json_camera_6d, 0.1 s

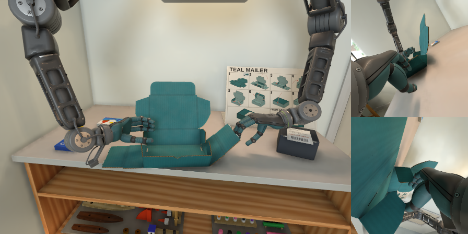R -88 60 691, 98 14 12, -4 -44 90, 59, tips 15 10 124, 20 84 125, 4 85 125, -13 85 122. L 243 76 721, -58 77 27, 81 53 24, 46, tips 15 -16 125, 21 -76 125, 4 -77 125, -12 -77 122. Base. Camera 387, 2 -93 -36
{"right": {"position": [-0.088, 0.060, 0.691], "rotation": [-0.176, 0.889, 0.423, -0.045, -0.436, 0.899], "gripper": 0.059, "thumb": [0.015, 0.010, 0.124], "index": [0.020, 0.084, 0.125], "middle": [0.004, 0.085, 0.125], "ring": [-0.013, 0.085, 0.122]}, "left": {"position": [0.243, 0.076, 0.721], "rotation": [-0.043, -0.361, 0.931, 0.812, 0.531, 0.244], "gripper": 0.046, "thumb": [0.015, -0.016, 0.125], "index": [0.021, -0.076, 0.125], "middle": [0.004, -0.077, 0.125], "ring": [-0.012, -0.077, 0.122]}, "base": [0.000, 0.000, 0.000]}

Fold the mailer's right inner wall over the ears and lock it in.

{"right": {"position": [-0.088, 0.061, 0.691], "rotation": [-0.176, 0.889, 0.422, -0.044, -0.436, 0.899], "gripper": 0.038, "thumb": [0.016, 0.029, 0.122], "index": [0.021, 0.076, 0.125], "middle": [0.004, 0.080, 0.124], "ring": [-0.013, 0.084, 0.122]}, "left": {"position": [0.243, 0.075, 0.721], "rotation": [-0.042, -0.362, 0.931, 0.812, 0.531, 0.242], "gripper": 0.046, "thumb": [0.015, -0.016, 0.125], "index": [0.021, -0.076, 0.126], "middle": [0.004, -0.078, 0.125], "ring": [-0.012, -0.077, 0.122]}, "base": [0.000, 0.000, 0.000]}
